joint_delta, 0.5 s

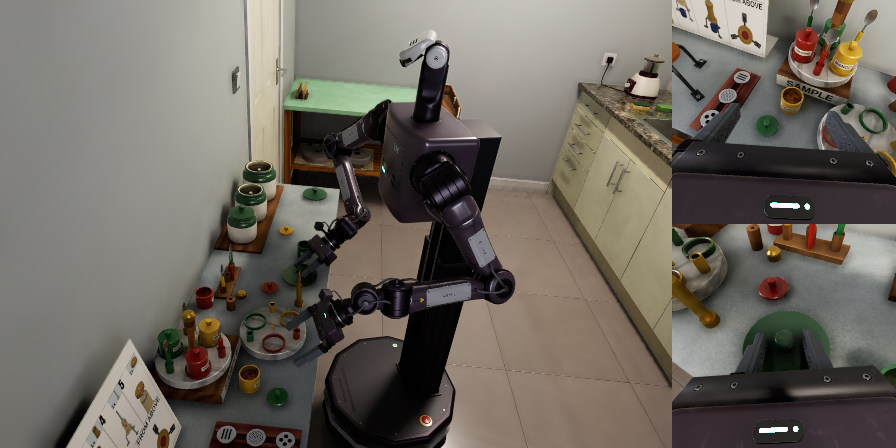R joints 33 47 -116 112 59 -41 -135, 362 -105 796, 77 23 -60, 28 -96 0, 46. L joints -35 15 20 127 -22 -36 -150, 449 337 921, 82 4 -58, 5 -100 0, 110. Torso joints 780. Base. Camera 588 1168 1832, -21 -81 -55, -98 21 7

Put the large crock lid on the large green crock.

R500500500500500500500469 B500500500
